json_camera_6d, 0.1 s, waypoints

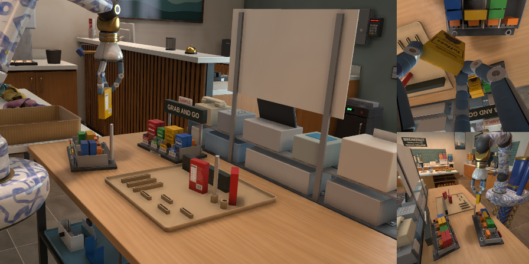R -298 -150 1369, -5 97 25, 19 -24 95, 39, tips 0 -68 148, 7 2 146, -7 2 147. Base. Camera 491, 5 -97 -25
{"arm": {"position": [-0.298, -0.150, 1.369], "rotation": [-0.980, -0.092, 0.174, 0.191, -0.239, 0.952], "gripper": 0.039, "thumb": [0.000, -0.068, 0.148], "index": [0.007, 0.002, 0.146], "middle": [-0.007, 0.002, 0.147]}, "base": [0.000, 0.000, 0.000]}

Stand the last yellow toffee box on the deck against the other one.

{"arm": {"position": [-0.389, -0.150, 1.390], "rotation": [-0.971, 0.009, -0.239, -0.234, -0.253, 0.939], "gripper": 0.024, "thumb": [0.000, -0.057, 0.150], "index": [0.001, -0.005, 0.141], "middle": [-0.003, -0.004, 0.143]}, "base": [0.001, 0.000, 0.000]}
